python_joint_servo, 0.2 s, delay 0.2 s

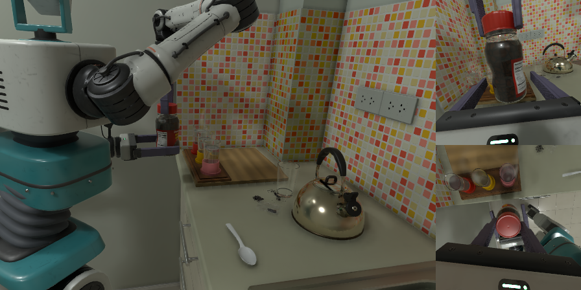R joints 129 25 -106 103 -56 85 134, 392 -77 251, 0 0 -100, -89 -45 0, 64. L joints 5 24 -59 126 141 28 53, 404 -86 129, 74 -67 0, -67 -74 -1, 120. Torso joints 386. Base. Camera -332 -654 437, 84 45 -32, 48 -87 5
right.servo_j([2.244, 0.436, -1.852, 1.795, -0.976, 1.483, 2.347])
right.gripper.move(0.064)
left.servo_j([0.092, 0.419, -1.028, 2.193, 2.465, 0.495, 0.917])
left.gripper.move(0.120)
torso.move(0.386)
base.move(0.000, 0.000, 0.000)

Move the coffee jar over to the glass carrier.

right.servo_j([2.225, 0.426, -1.890, 1.839, -1.002, 1.413, 2.380])
right.gripper.move(0.054)
left.servo_j([0.089, 0.419, -1.026, 2.190, 2.460, 0.490, 0.919])
torso.move(0.387)
